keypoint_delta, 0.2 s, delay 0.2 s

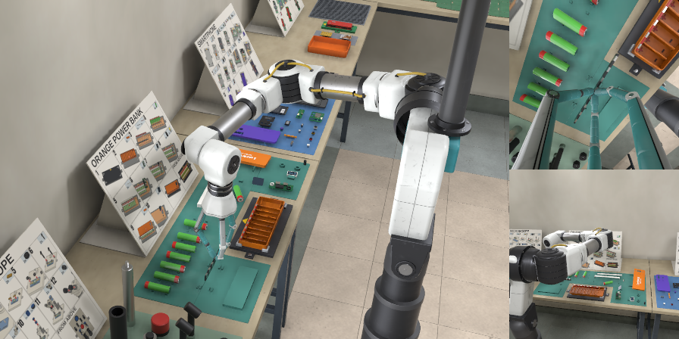R -28 1176 1387, -1 100 0, 97 1 -26, 0, tips 0 -6 199, 4 4 199, -4 4 198. Base. Camera 1227, 3 55 84, 100 -6 0

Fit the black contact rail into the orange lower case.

R583496591477500507525500493t500521491i478484487m522485488 B500500500
